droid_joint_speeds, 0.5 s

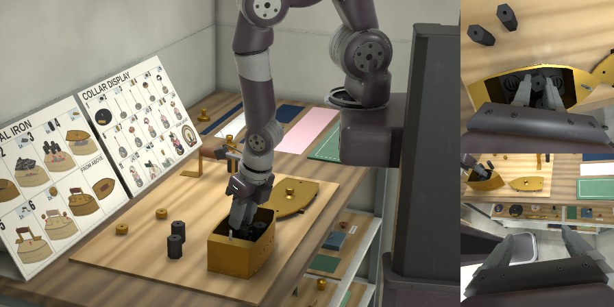R joints 9 28 20 122 70 46 15, 352 -81 263, -1 68 -73, 100 1 -1, 94. L joints 108 16 79 94 143 23 -19, 43 421 80, 18 23 -96, 80 -60 1, 27. Torso joints 843. Base. Camera -1384 240 818, 92 13 -37, 14 -99 1

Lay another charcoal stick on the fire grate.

[0.00, 0.00, 0.00, 0.00, 0.00, 0.00, 0.00, 0.00, -0.01, 0.06, 0.03, -0.07, 0.02, 0.01, -0.01, 0.78, 0.000, 0.000, 0.000, 0.000]
